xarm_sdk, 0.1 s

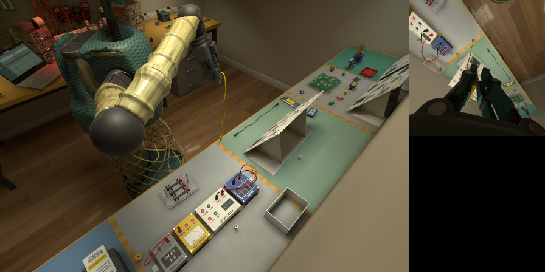R 510 -185 434, 36 -1 -93, 16 99 5, 11. Base. Camera 548 -954 893, -8 68 -73, 100 8 -3
arm.set_servo_cartesian([509.8, -184.9, 434.5, 177.2, 20.9, 170.0])
arm.set_gripper_position(85)
base.move(0.0, 0.0, 0.0)

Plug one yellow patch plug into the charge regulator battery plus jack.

arm.set_servo_cartesian([509.8, -184.9, 434.5, 177.2, 21.0, 170.0])
arm.set_gripper_position(1)
base.move(0.1, 0.0, 0.0)
